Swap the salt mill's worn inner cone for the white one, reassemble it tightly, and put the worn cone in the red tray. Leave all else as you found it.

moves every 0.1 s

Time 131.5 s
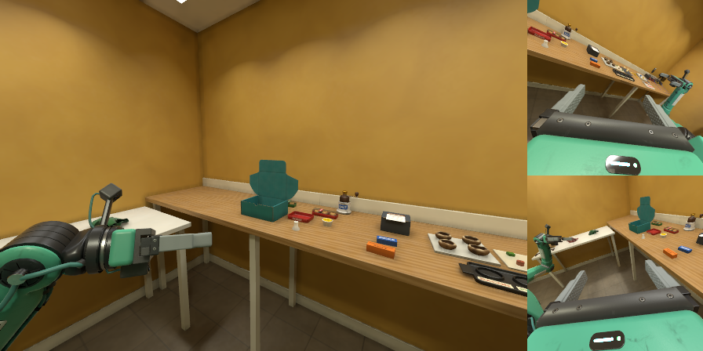C508 R613530304438521575577503563110e654607236 L473542343591510539540461417110e367609301 E499508

R499499499 L499499499
R499498499 L499498499
R499495499e500496500 L499496499e500497500
R499491498e500492500 L499492499e500493500
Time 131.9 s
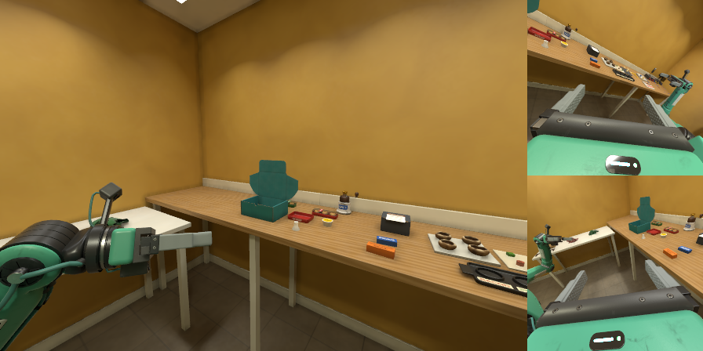C508 R614529304438521575577503563110e654608236 L473542343591510539540461417110e367610301 E499508

R499487498e500488500 L499487498e500489499
R499483499e500484500 L499484498e500485500
R499480499e500480500 L499480499e501481500
R499476499e500477500 L499477499e501478501
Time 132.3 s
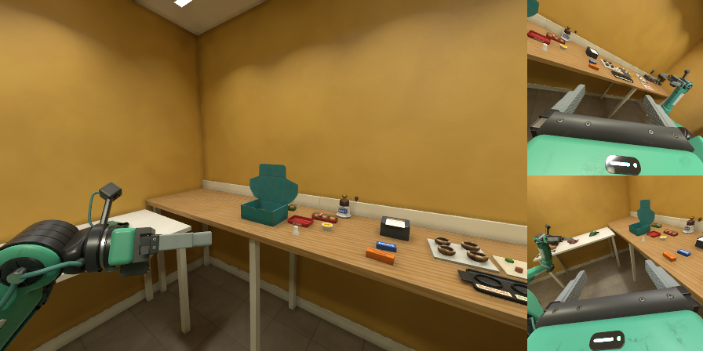C508 R614529304438521575577503563110e655608236 L473542343591510539540461417110e368610301 E499508

R499473499e501474500 L499473499e501475502
R499471498e502472500 L499472499e501474503
R499475498e501476500 L499475499e501477502
R499478499e500479500 L499478498e501479500
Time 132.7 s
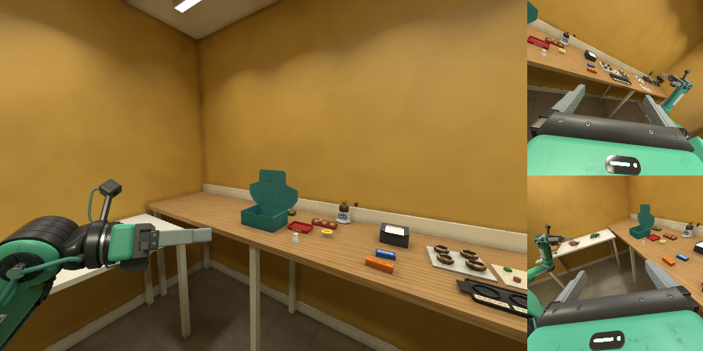C508 R614528303438521575577503563110e655606236 L473541343591510539540461417110e368609302 E499508

R499479499e499480500 L499479498e500480499
R499477499e500478500 L499478499e500479500
R499478499e500480500 L499479499e500480500
R499478499e500479500 L499478499e501479501
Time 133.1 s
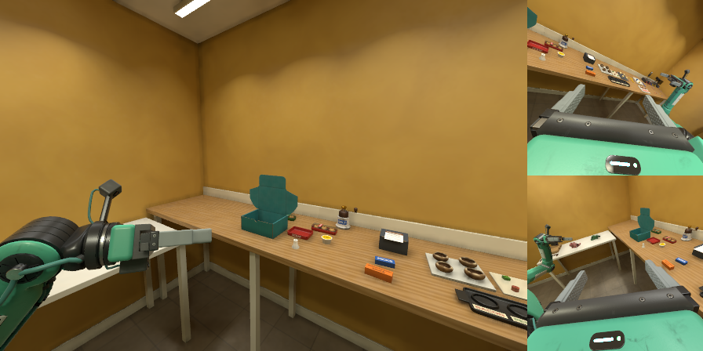C508 R614528304438521575577503563110e655607236 L473541343591510539540461417110e368609302 E499508

R499479498e500479500 L499478499e500479500
R499479498e500480500 L499479499e500480500
R499479499e500480500 L499480498e500481500
R499479499e500480500 L499479498e501481500
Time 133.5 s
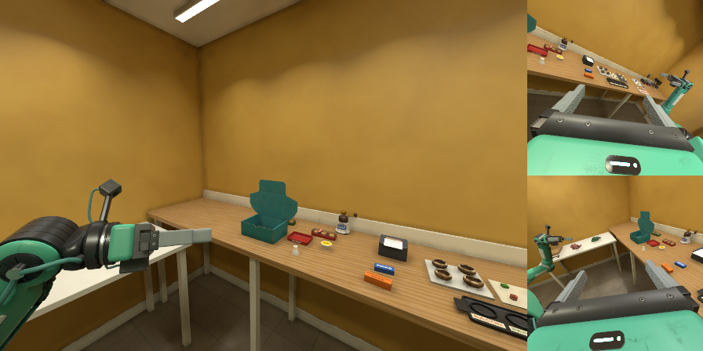C508 R614528304438521575577503563110e655607237 L473541343591510539540461417110e368609302 E499508

R498477499e500478500 L499477499e501479501
R498477498e500478500 L499478499e500479500
R499478498e500479499 L499479499e500480500
R499479499e500480499 L499479498e500481500
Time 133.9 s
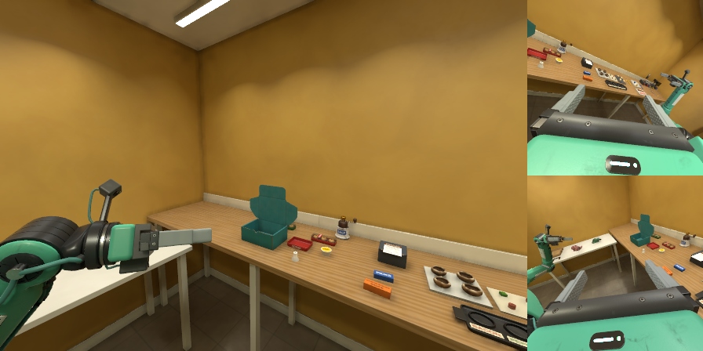C508 R613528303438521575577503563110e655607236 L473541343591510539540461417110e368609302 E499508

R499479499e500480500 L499479498e500480500
R499479499e500480500 L499480499e500481500
R499480498e500481500 L499480499e501481500
R499478498e500479500 L499478499e501480501
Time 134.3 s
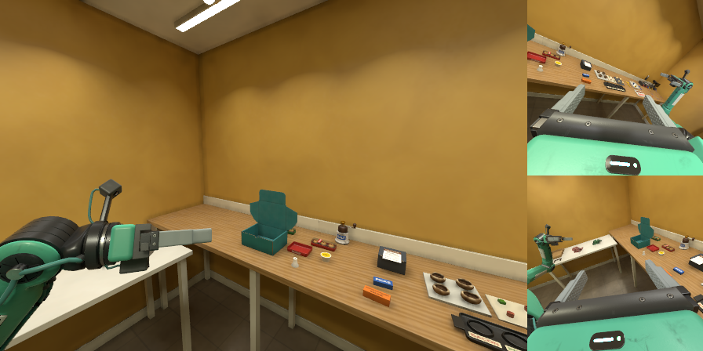C508 R613528303438521575577503563110e655607236 L473541343591510539540461417110e368609302 E499508

R499478498e500479500 L499478498e500480500
R499478499e500479500 L499479498e500480500
R499479499e500479500 L499479499e500480500
R499478499e500479500 L499478499e500480500
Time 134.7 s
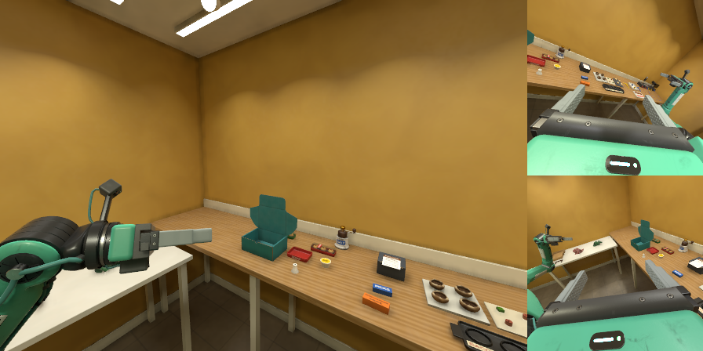C508 R614528303438521575577503563110e655607236 L473541343591510539540461417110e368609302 E499508

R498477498e500478500 L499477499e500479500
R498477498e500478500 L499478498e500479500
R499478498e500479499 L498479498e500480500
R499480499e500480499 L498480498e500481500
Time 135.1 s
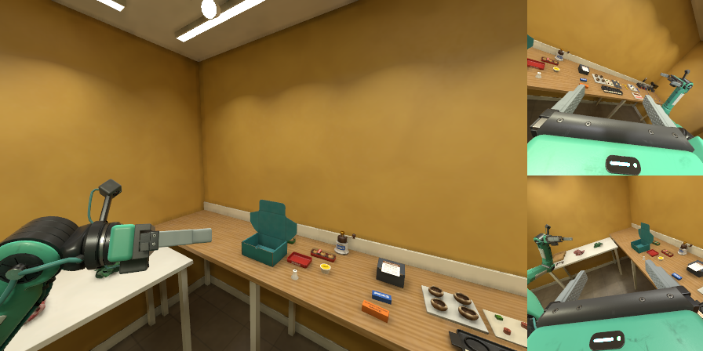C508 R614528303438521575577503563110e655606236 L473541343591510539540461417110e368609302 E499508

R499480499e500481500 L499480499e501482500
R499479499e500480500 L499479499e501481500
R499480498e499481500 L499480499e500481499
R498483498e498484499 L499484498e499483497
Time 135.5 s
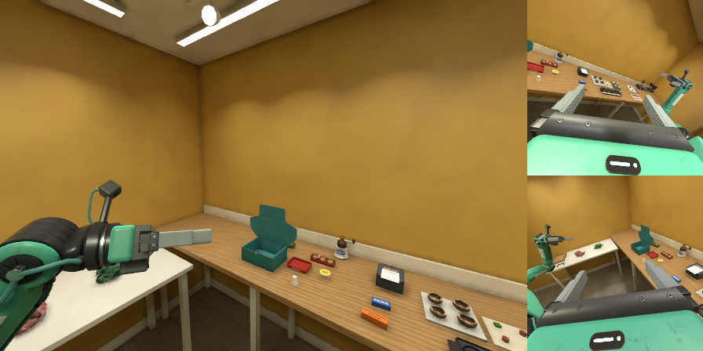C508 R613529303438521575577503563110e655607236 L473541343591510539540461417110e368609301 E499508

R498487498e498488499 L499488498e500487497
R499491499 L499491499e500492499
L499495499
hold
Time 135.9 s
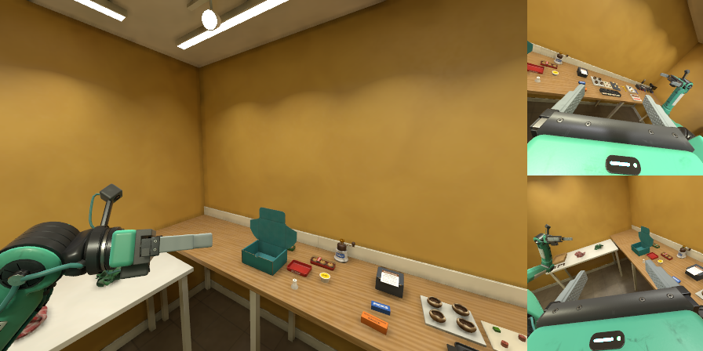C508 R614530304438521575577503563110e654608236 L473543343591510539540461417110e367609301 E499508

hold
hold
hold
B502500499
B507500496
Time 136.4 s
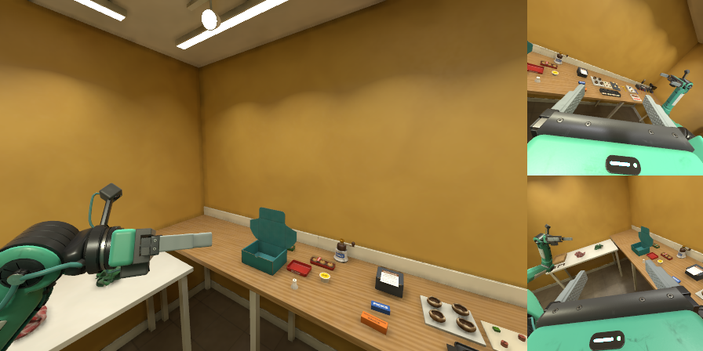C508 R614530304438521575577503563110e654607236 L473542343591510539540461417110e367609301 E499508

B513500493
B519501490
B524501487
B530501483
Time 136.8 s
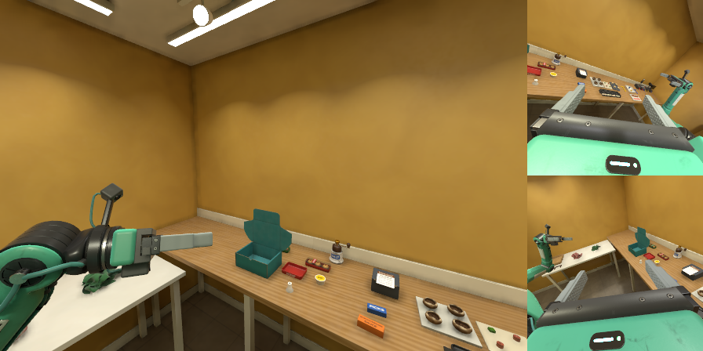C508 R614530304438521575577503563110e654607236 L473543343591510540540461417110e367609299 E499508

B535500480
L499499498 B540501478
B545501475
R499499499 B550501472
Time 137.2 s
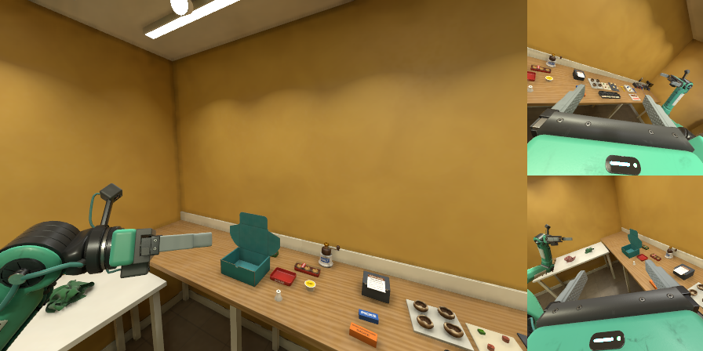C507 R614530304438521575577503563110e654607236 L473542343591510540540461417110e367609297 E499508

B554500470
B557500469
B560500467
B563501465
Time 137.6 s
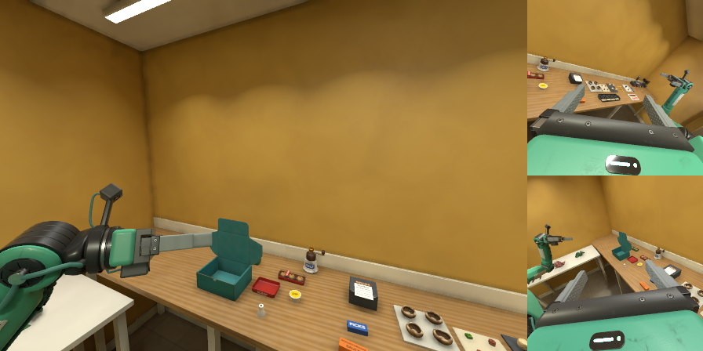C508 R614530304438521575577503563110e654607235 L473543343591510539540461417110e367609296 E499508

B565501463
B567500463
B569500462
B570500461
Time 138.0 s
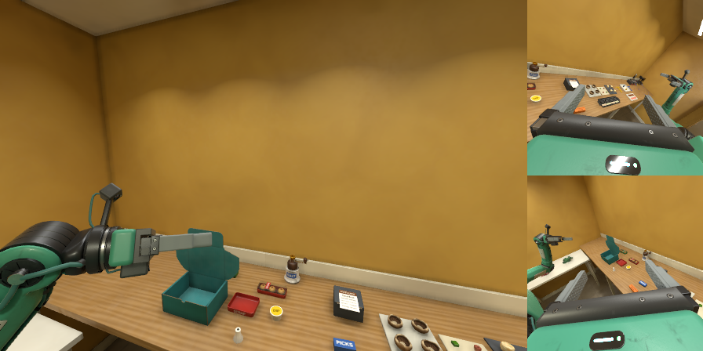C508 R614529304438521575577503563110e654607235 L473542343591510539540461417110e367609295 E499508

B569500461
B569500462
B569500462
B568500462
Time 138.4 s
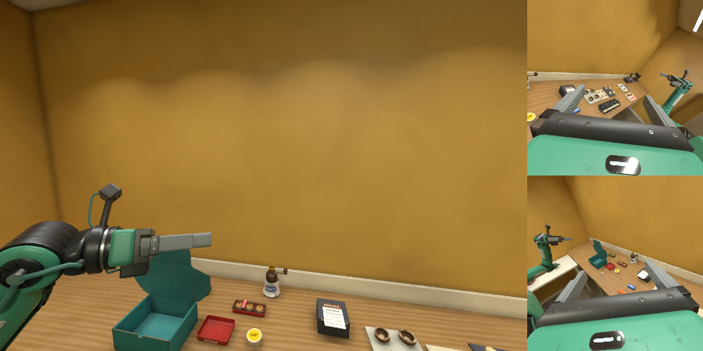C508 R614529303438521575577503563110e654607235 L473542343591510539540461417110e367609295 E499508

B566500463
B564501465
B561501466
B558500468
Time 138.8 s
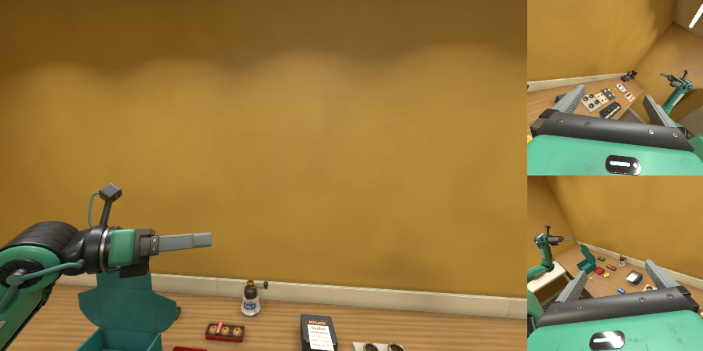C508 R614529303438521575577503563110e654607234 L473543342591510539540461417110e367609295 E499508

B554500470
B550501472
B546501474
B541501477
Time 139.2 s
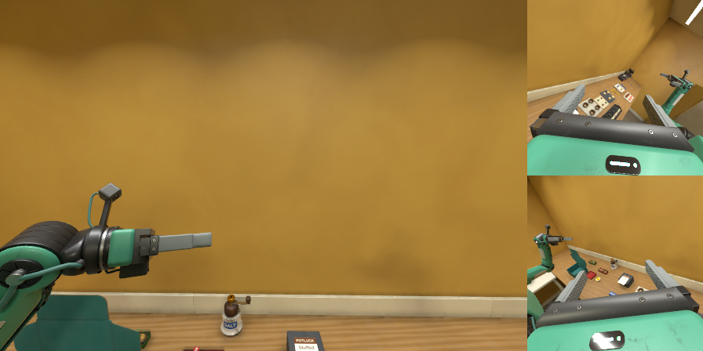C508 R613530303438521575577503563110e654607235 L473542342591510539540461417110e367609297 E499508

B536500480
B531500483
B526500486
B520501489
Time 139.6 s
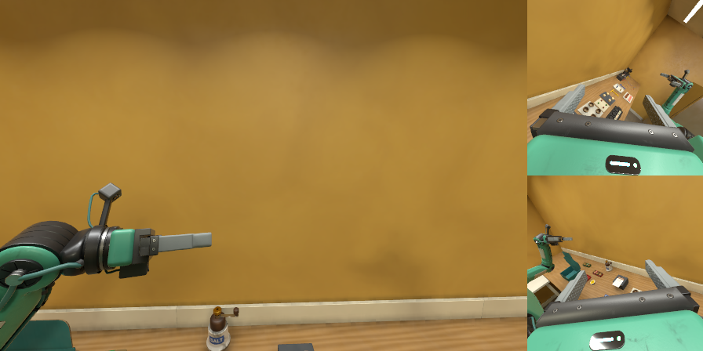C508 R613530303438521575577503563110e654607235 L473542342591510539540461417110e367609298 E499508

B514501492
B508501495
hold
hold
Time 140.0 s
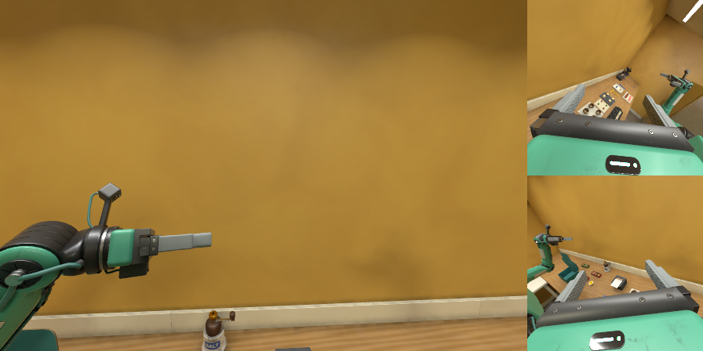C508 R613529303438521575577503563110e654607236 L473542342591510539540461417110e367609300 E499508

hold
hold
hold
hold
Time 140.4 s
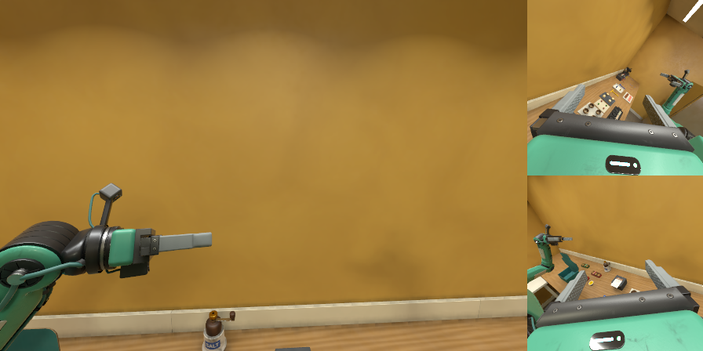C508 R613530303438521575577503563110e654607236 L473542343591510539540461417110e367609300 E499508

hold
hold
E501501
E514514
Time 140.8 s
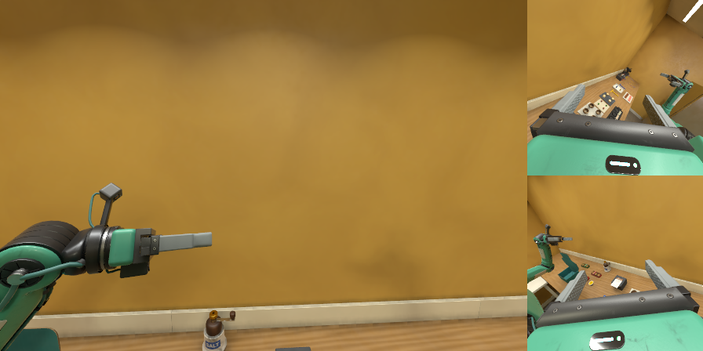C508 R614529303438521576578503563110e654607236 L473542343591510539540461417110e367609301 E499508

E542541
E576575
E605602
E617613
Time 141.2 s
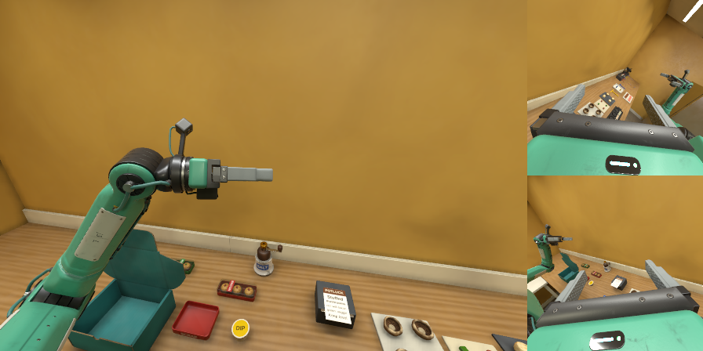C525 R630524264464521591593503537110e648602188 L508537345599510510513461409110e395604337 E517525

E608605
E579577
hold
hold
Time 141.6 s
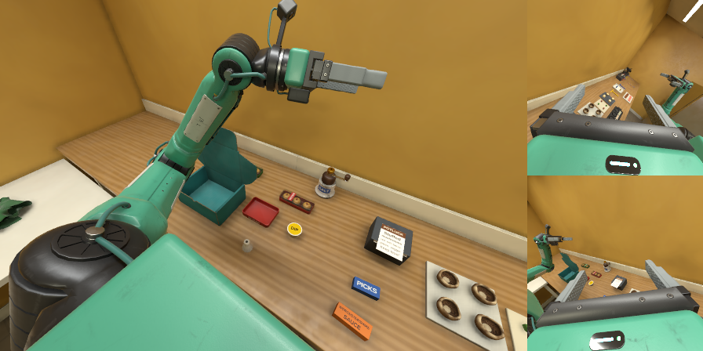C543 R634518222495521598600503505110e626596143 L544531337597510478483461409110e434598366 E536544

hold
hold
hold
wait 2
Re502501503
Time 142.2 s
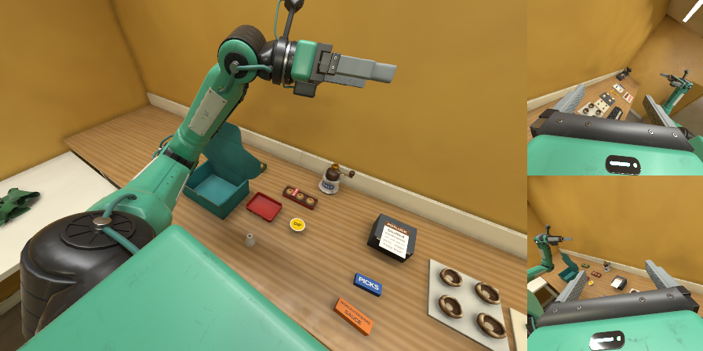C544 R633518220496521598600503504110e625596142 L545531336597510476482461410110e436598367 E537544

Re506503510
Re508504515
Re509504517
Re509504518
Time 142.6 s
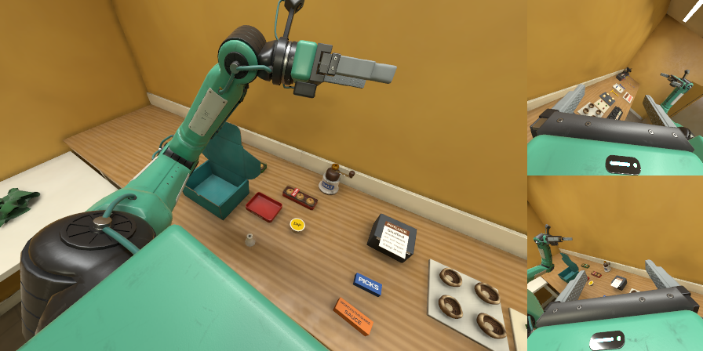C544 R633518220496521598600503504110e628597147 L545531336597510476482461410110e435598367 E537544

R498499500e509504518
R498499500e510503520
Re510503520
Re509503520
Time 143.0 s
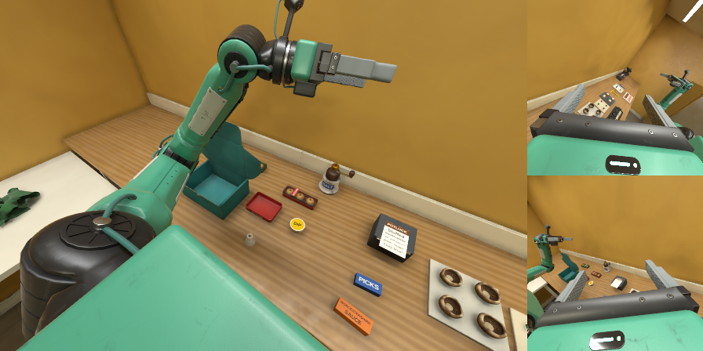C544 R634518220496521598600503503110e632599155 L545531336597510476482461410110e436597367 E537544

Re509502522
R498499500500500500492e509501523
R496503505e506505520
R493508513e501509513
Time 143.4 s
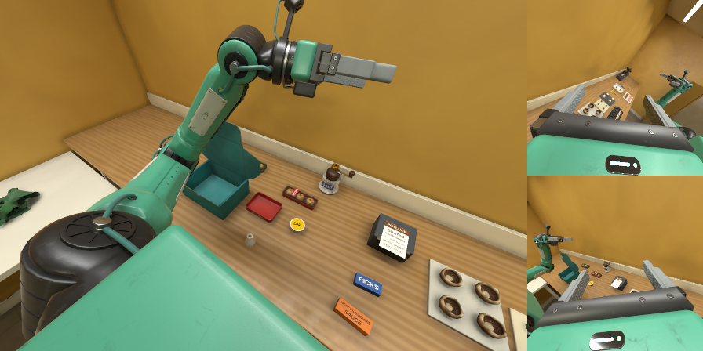C544 R633519222496521598600504503102e636600164 L545531336597510476482461410110e435598367 E537544

R489516523e497516512
R486523531500499499500
R484530540
R481534548
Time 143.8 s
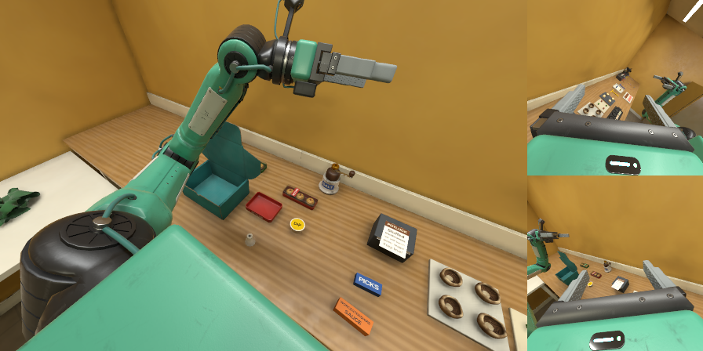C544 R628530236495521598600503504102e634609170 L545531336597510476482461410110e435597367 E537544

R479537551499500500500
R479538552
R479538552499499499500
R479538551
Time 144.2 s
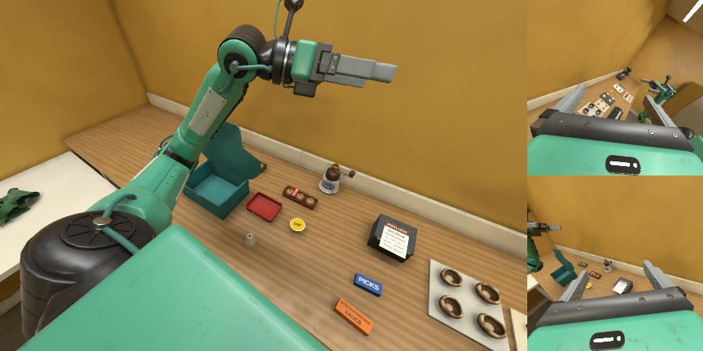C544 R620546259495522597600502505102e628620175 L545531336597510476482461410110e436597366 E537544

R480539551e483526517
R480539552
R480539553500499500500
R480538552
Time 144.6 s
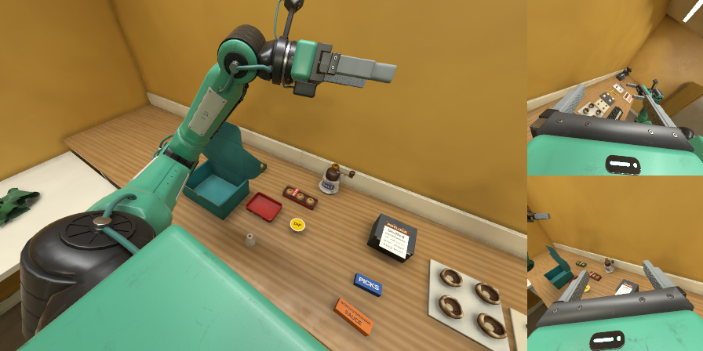C544 R613562281494522597600502506102e621631182 L545531336597510476482461410110e436597366 E537544

R480538552
R480539552499500499500
R481539552e476523531
R481539552e473523532
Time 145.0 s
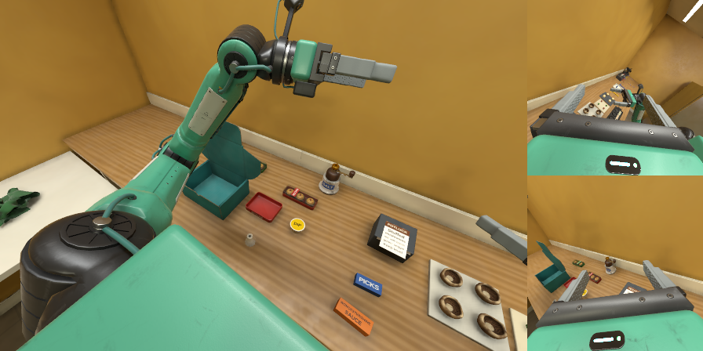C544 R605578303494523597600501506102e613640193 L545531336597510476482461410110e436597366 E537544

R481540553e471521531
R481540553499499500500e471518530
R481540553e471516529
R481539552
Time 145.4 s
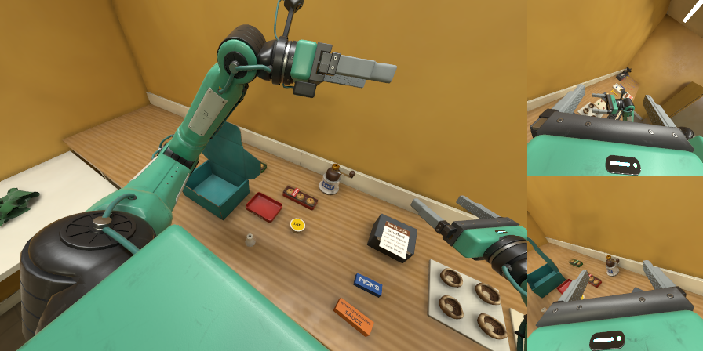C544 R598595325493524597600502507102e601648206 L545531336597510476482461410110e436597366 E537544

R481540552499500499500e467513530
R482540553e465512532
R482541553
R482541552
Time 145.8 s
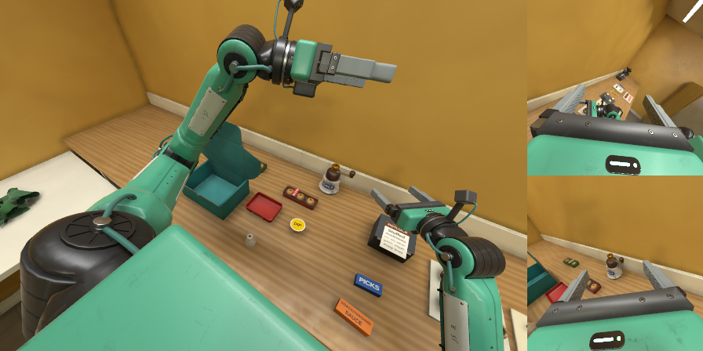C544 R590611347493524597600501507102e588652218 L545531336597510476482461410110e436597366 E537544

R483542551499500500500
R483542551
R485540547499499499500
R487536541
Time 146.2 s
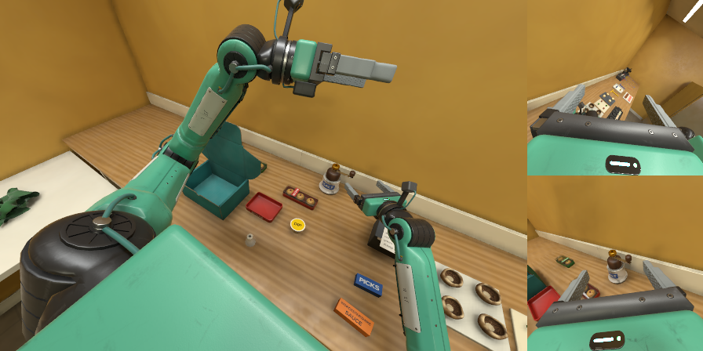C544 R583628368492525596600500509102e580652229 L545531336597510476482461410110e436597366 E537544

R490533536
R490532532
R492531529
R494531527
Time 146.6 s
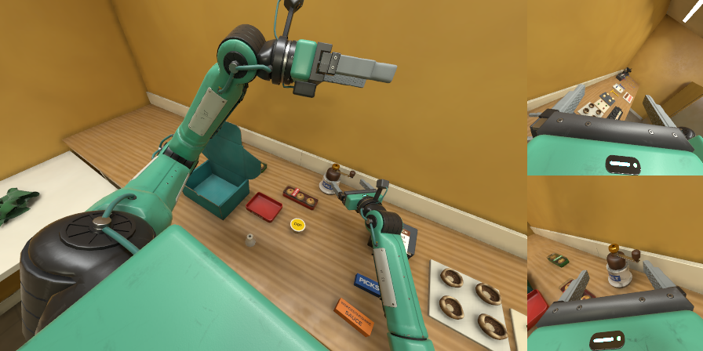C544 R579641382492525596600500509102e576650238 L545531336597510476482461410110e436597366 E537544

R496526520
R498519512
R499511505
hold
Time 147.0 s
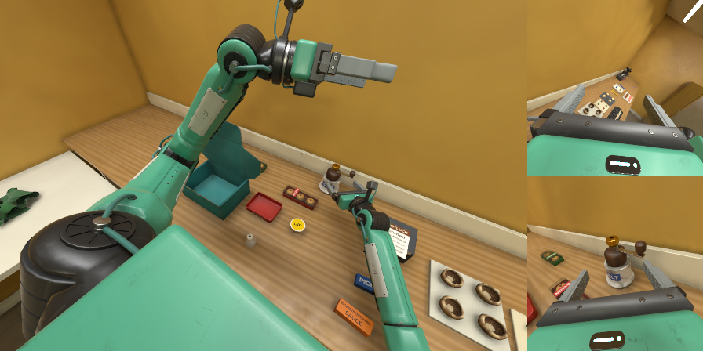C544 R578648387492526596600500508102e575648242 L545531336597510476482461410110e436597366 E537544

hold
hold
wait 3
R501498497
hold
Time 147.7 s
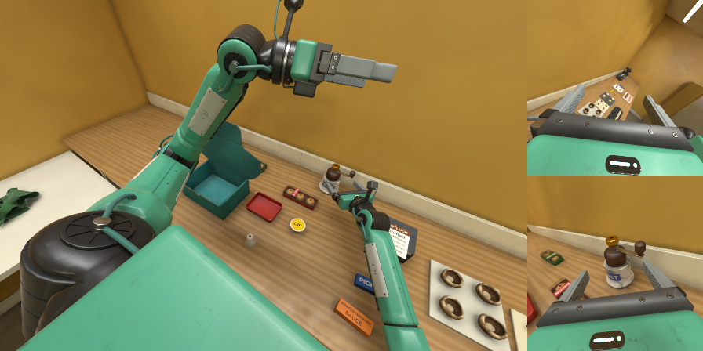C544 R578648387492526596600500508102e575648242 L545531336597510476482461410110e436597366 E537544

hold
R500498498
hold
R500501500
R499507506
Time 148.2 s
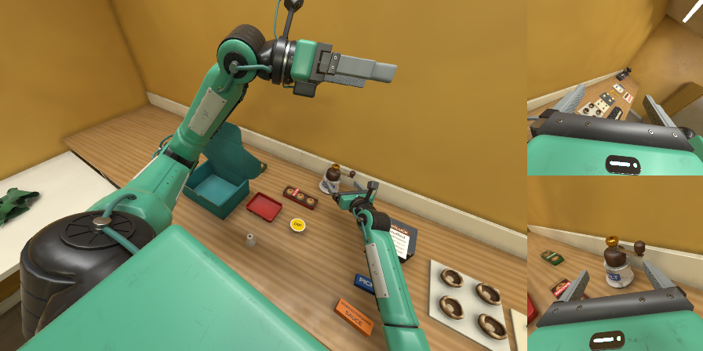C544 R578648387492526596600500508102e575648242 L545531336597510476482461410110e436597366 E537544

R498514513
R497521521
R497523525
R496519525
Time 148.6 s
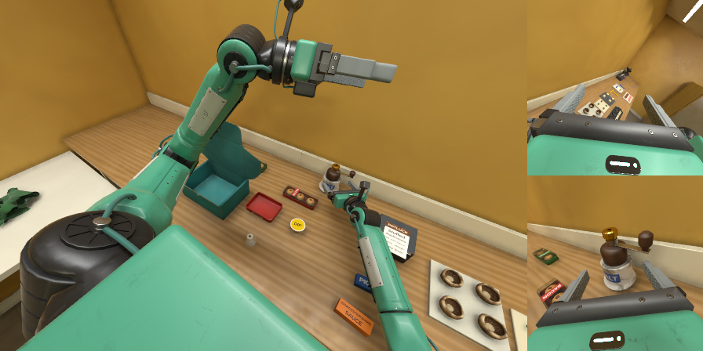C544 R577656395492526596600500508102e576644249 L545531336597510476482461410110e436597366 E537544

R497514522
R497509522
R497505521
R498503518499499500500
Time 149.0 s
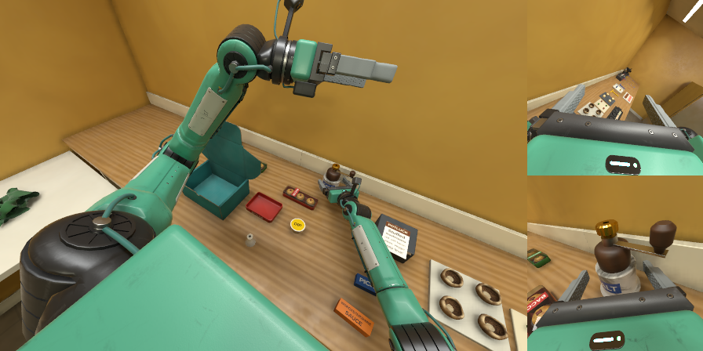C544 R576661405492525596600500508102e578635260 L545531336597510476482461410110e436597366 E537544

R499502512
R501499506500500500500
R499499500500500500463
hold
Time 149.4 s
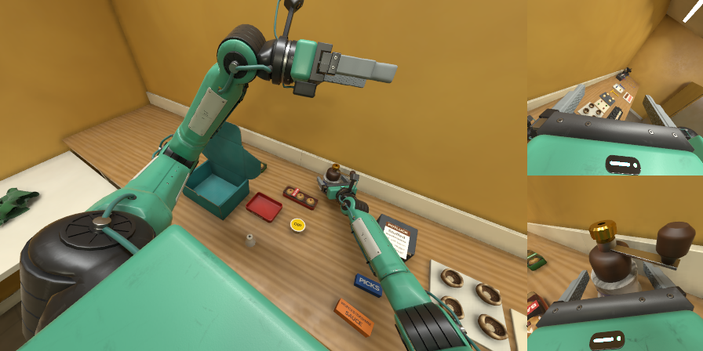C544 R577662410491526596600500509101e581629265 L545531336597510476482461410110e436597366 E537544

hold
hold
hold
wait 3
R498489498
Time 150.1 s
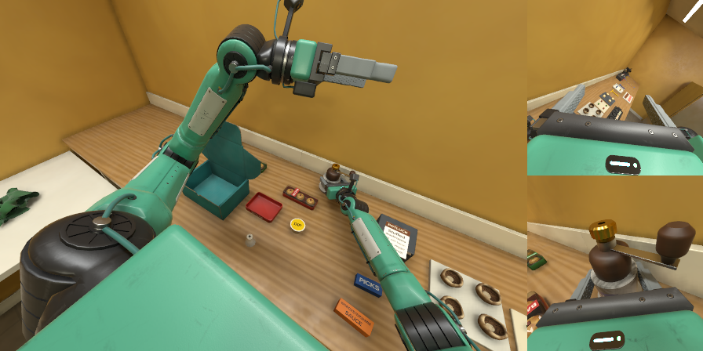C544 R577662410491526596600500509073e581629265 L545531336597510476482461410110e436597366 E537544

R498481497
R498471494
R499466489
R498466484
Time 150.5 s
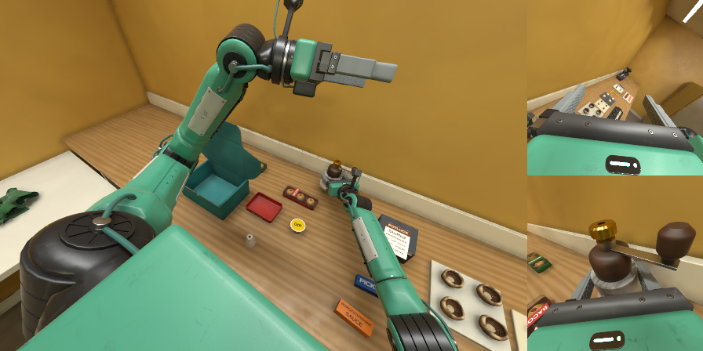C544 R576655407491527596600500509073e576634261 L545531336597510476482461410110e436597365 E537544

R498466482
R497464479
R497462476
R496462474
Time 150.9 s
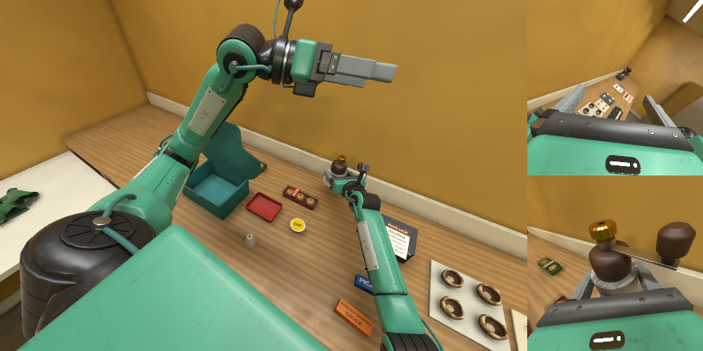C544 R575643399491527596600500509073e573641254 L545531336597510476482461410110e436597365 E537544

R497466476 L500499497
R497473481502500500500
R498481488
R498488494
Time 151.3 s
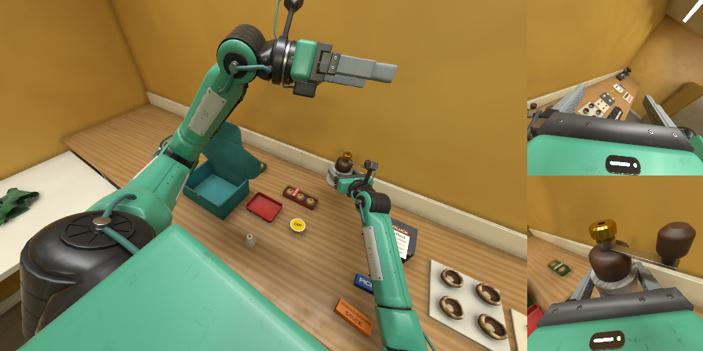C544 R574633392492527596600500508073e571644250 L545531336597510476482461410110e436597366 E537544

R498493497501500500500
hold
hold
hold
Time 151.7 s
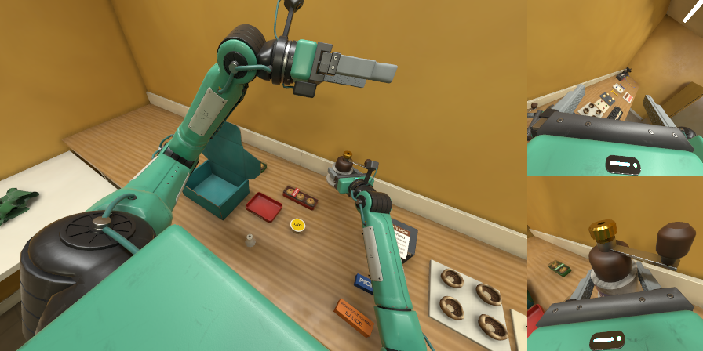C544 R574632392492527596600500508073e571645249 L545531336597510476482461410110e436597365 E537544

hold
R499495498
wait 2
R499496497
hold
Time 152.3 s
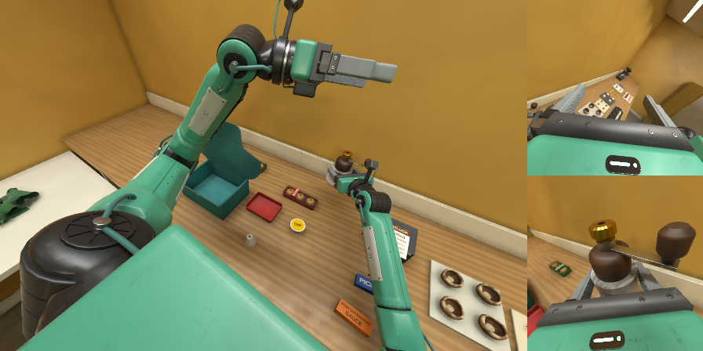C544 R574632392492526596600500508073e571645250 L545531336597510476482461410110e436597365 E537544

hold
B499497500
B497488501
B493476501
